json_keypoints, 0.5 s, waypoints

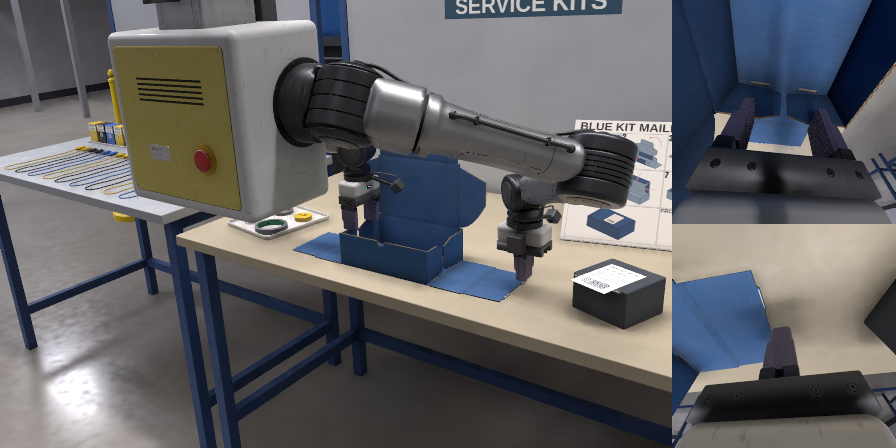R 487 -302 843, 0 -1 -100, 1 -100 1, 0. L 485 112 887, 0 1 -100, -100 1 0, 67. Base. Camera -694 -838 1416, 71 62 -33, 64 -77 -7
{"right": {"points": [487.2, -300.3, 963.2, 487.0, -292.0, 843.0, 487.2, -311.9, 843.3]}, "left": {"points": [484.8, 111.8, 1006.6, 441.2, 113.0, 886.6, 528.4, 111.7, 886.6]}, "base": [0.0, 0.0, 0.000]}

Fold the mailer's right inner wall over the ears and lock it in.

{"right": {"points": [487.7, -295.6, 931.3, 487.4, -287.1, 811.2, 487.6, -307.6, 811.4]}, "left": {"points": [485.7, 113.0, 995.7, 439.4, 114.0, 876.5, 527.6, 112.6, 874.9]}}
